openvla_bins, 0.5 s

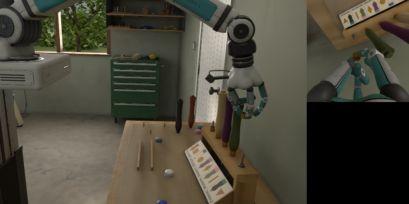R 284 31 820, 18 92 35, 93 -27 26, 39, tips 0 29 100, 16 -6 147, 16 22 147, -16 22 146, -17 -4 147. Base. Camera 1418, 3 -96 -27

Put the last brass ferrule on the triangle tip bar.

134 192 146 129 126 125 62 128 128 128 128 128 128 128 128 128 128 128 128 128 128 128 128 128 128
